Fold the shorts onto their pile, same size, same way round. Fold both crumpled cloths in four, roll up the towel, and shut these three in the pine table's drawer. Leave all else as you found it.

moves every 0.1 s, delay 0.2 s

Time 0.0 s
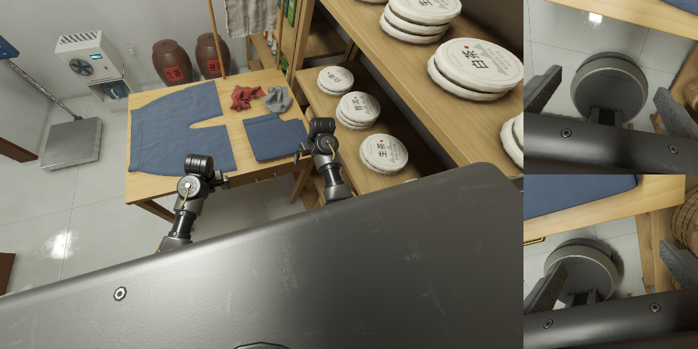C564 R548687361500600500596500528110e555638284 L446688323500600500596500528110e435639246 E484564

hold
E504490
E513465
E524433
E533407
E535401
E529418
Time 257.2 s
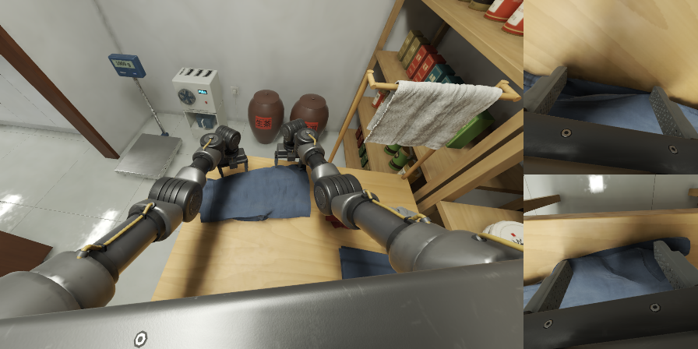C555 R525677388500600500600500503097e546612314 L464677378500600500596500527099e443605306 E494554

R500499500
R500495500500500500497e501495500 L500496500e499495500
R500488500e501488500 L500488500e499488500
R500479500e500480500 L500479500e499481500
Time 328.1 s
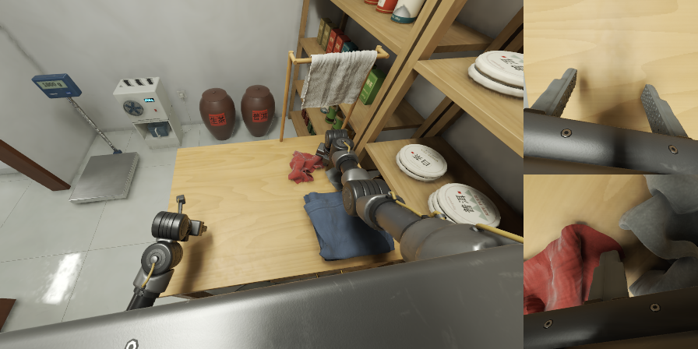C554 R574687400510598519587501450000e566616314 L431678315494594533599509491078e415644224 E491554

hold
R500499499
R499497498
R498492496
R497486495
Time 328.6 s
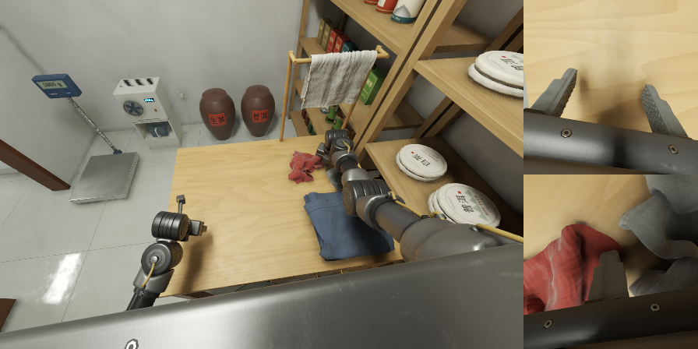C554 R574687400510598519586500450000e566617314 L431678315494594533599509491078e415644224 E491554

R496479494
R495476494
R495475494
R495474494
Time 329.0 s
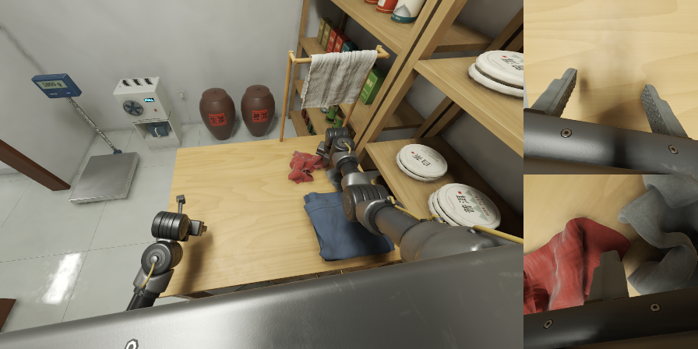C555 R573682398510598519586500450000e566620310 L431678315494594533599509491078e415644224 E491554

R495474494
R495474494
R496477494
R497481495
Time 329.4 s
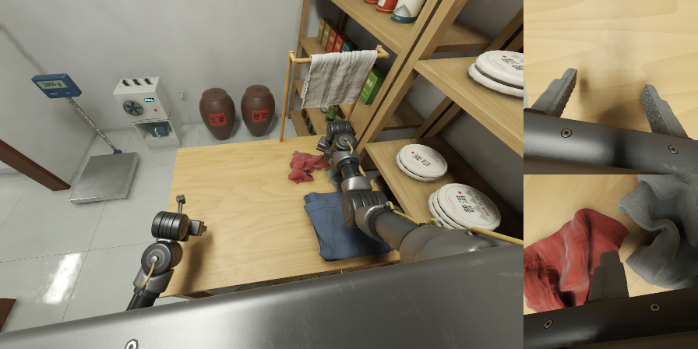C555 R571673396510598519586501450000e566622308 L431678315494594533599509491078e415644224 E491554

R497487497
R498491498
R499495499
hold
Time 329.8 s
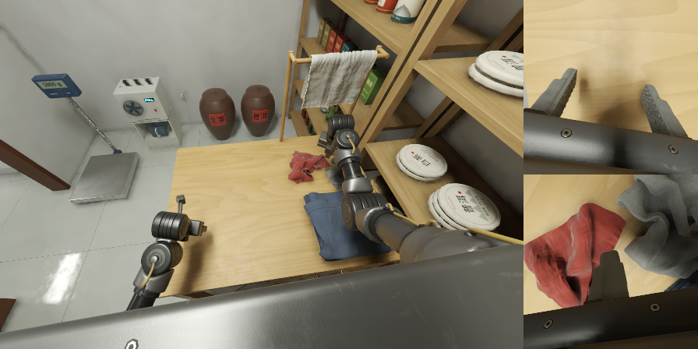C555 R570665394510598519586500450000e566623307 L431678315494594533599509491078e415644224 E491554

hold
hold
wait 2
R500501500499499500510
R500503501498497500509
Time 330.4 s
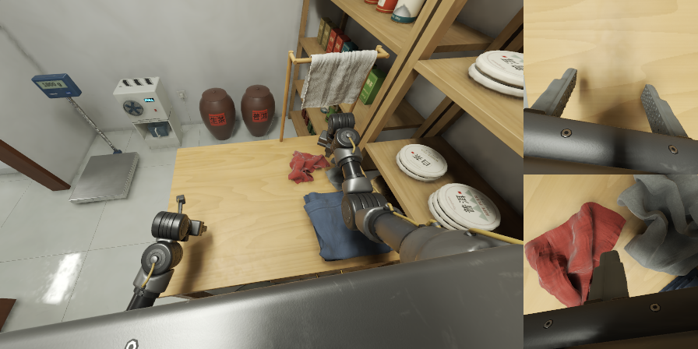C555 R570664394510598518586500450000e566623307 L431678315494594533599509491078e415644224 E491554

R501505502497494500500
R501507503497491501511
R501508504496488501500
R501510504496486502515
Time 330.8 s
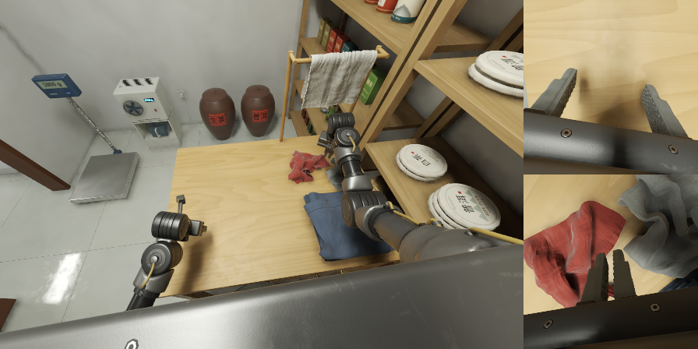C555 R570665394509598516589499454008e566622308 L431678315494594533599509491078e415644224 E491554

R502511504495484502500
R503511504495484502507
R503510505495485501500
R502511504495485501506
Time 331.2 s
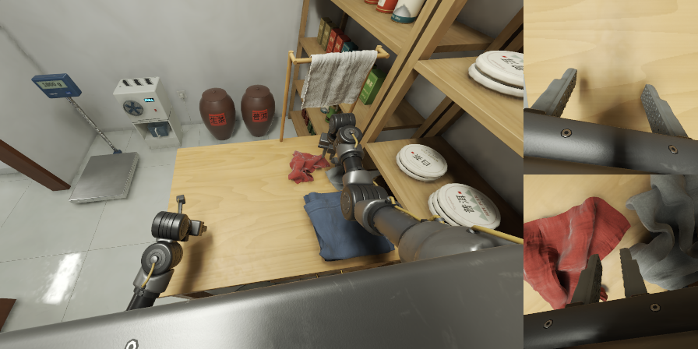C555 R571670396504599511597499474030e566618312 L431678315494594533599509491078e415644224 E491554

R502509504495487501500
R502508504496489501500
R502505503497492501500
R501504501498494501500
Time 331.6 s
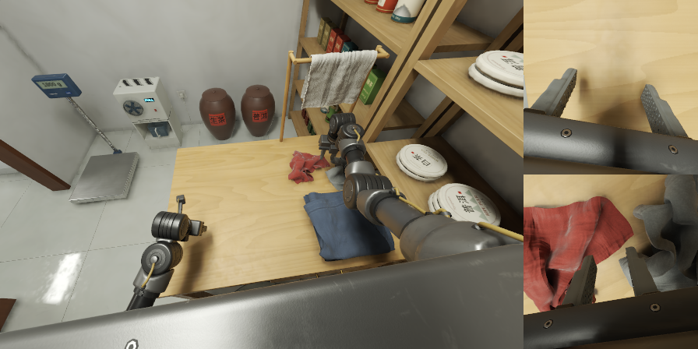C555 R571673397501600505600499490036e567614316 L431678315494594533599509491078e415644224 E491554

hold
R500501500500499500503
hold
hold
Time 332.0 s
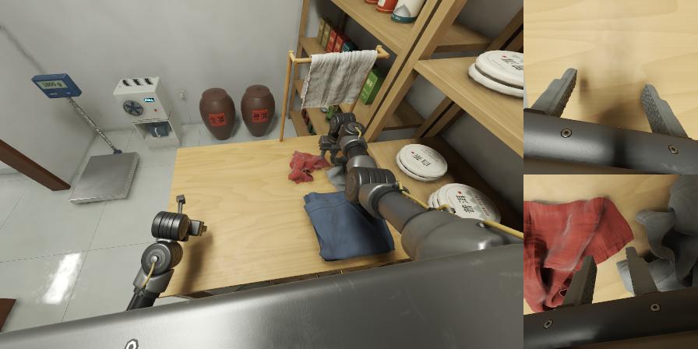C555 R572674398500600503600500497036e568610320 L431678315494594533599509491078e415644224 E491554

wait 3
R500502500 L500502500
R500509500e500508500 L500509500e500509500
R500517500e501517500 L500518499e500518500
R500524499e500525500 L500524499e500525500
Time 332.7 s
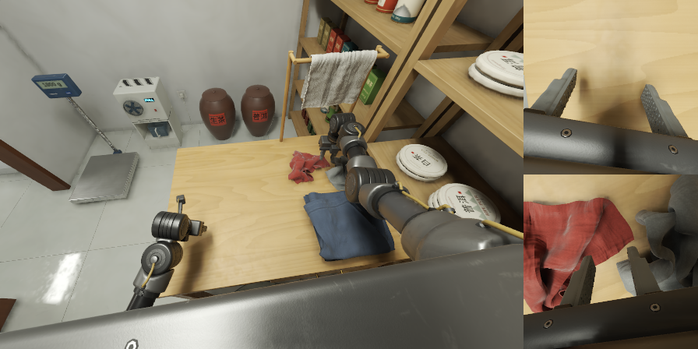C555 R572675398500600503600500497039e568610320 L431678315494594533599509491078e415644224 E491554

R500523500e500525500 L500523500e499525500
R500517500e500519500 L500517500e500519501
Re500509500
hold
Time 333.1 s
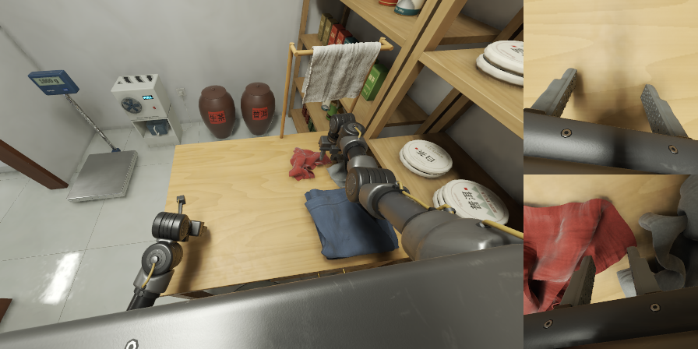C555 R572675398500600503600500497039e568610319 L431678315494594533599509491078e415644224 E491554

L500505500500500501503
L500505500500500501503
L500505500499500501503
hold
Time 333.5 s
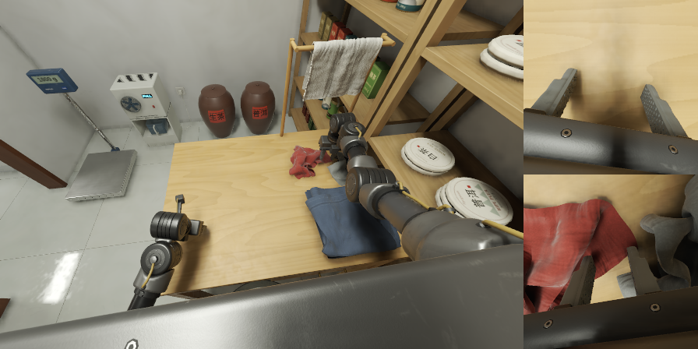C554 R572675398500600503600500497039e568610320 L431677315495594533599508491078e416644224 E491554

hold
hold
hold
R500501501
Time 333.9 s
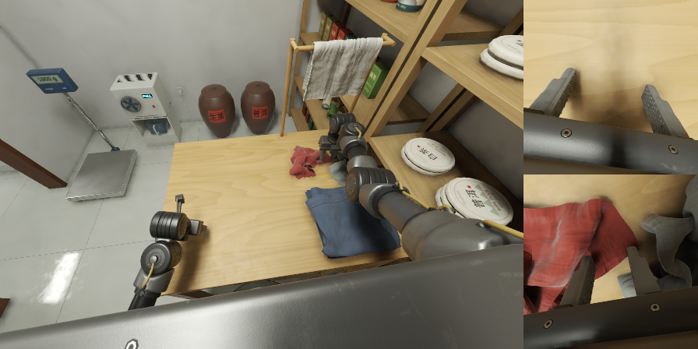C554 R572675398500600503600500497039e568610320 L431677315495594533599508491080e417644224 E491554

R500503501
R500504501
R501504500
R501504500
R500505500
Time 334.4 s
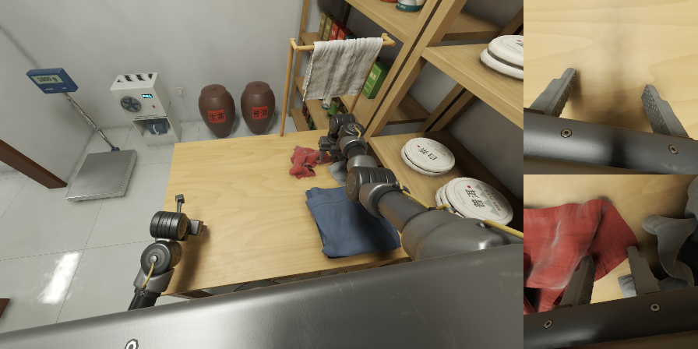C554 R572676398500600503600500497039e568610320 L431677315495594533599508491080e417644224 E491554

R500505501
R500505501
R501504501
R500505500
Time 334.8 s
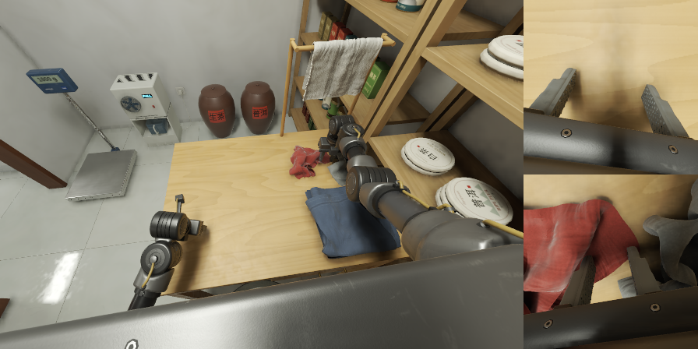C554 R572677398500600503600500497039e568609320 L431677315495594533599508491080e417644224 E491554

R500504501
R500505501500500500497
R500505501500500500496
R500505500500500500509
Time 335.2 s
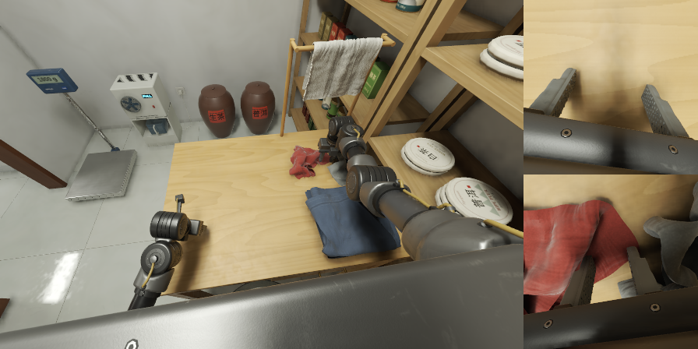C554 R572678398500600503600500497039e568609321 L431677316495594533599508491080e417644224 E491554

R500505500500500500490
R501504500500500500503
hold
hold
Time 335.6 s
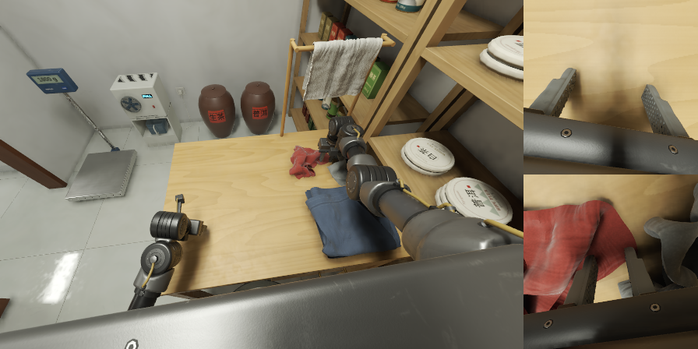C554 R572678399500600504600500497029e568609321 L431677316495594533599508492080e417644224 E491554

hold
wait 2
R500505500499500500496
hold
R500504500500500500496
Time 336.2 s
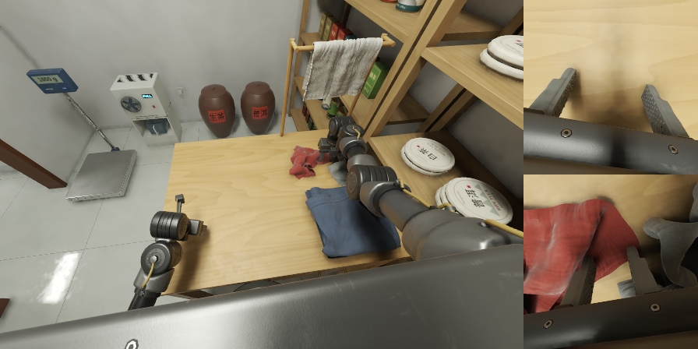C554 R572678399500600504600500497038e568609321 L431677316495594533599508492080e417644224 E491554

hold
hold
R500505500
hold
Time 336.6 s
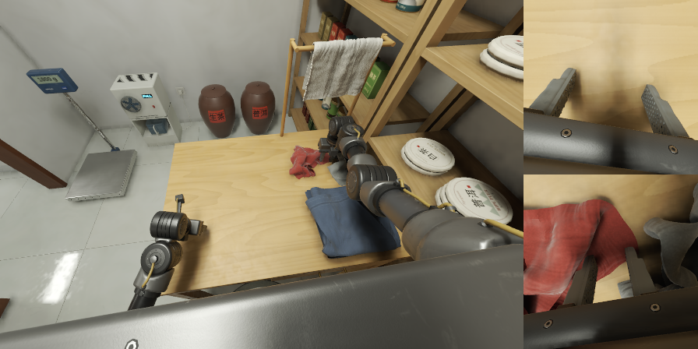C554 R572678399500600504600500497034e568609321 L431677316495594533599508492080e417644224 E491554

hold
R500504500
hold
hold
R500505500
hold
hold
R500504500
hold
hold
R500505500
hold
hold
R500504500
hold
hold
R500505500
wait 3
R500504500
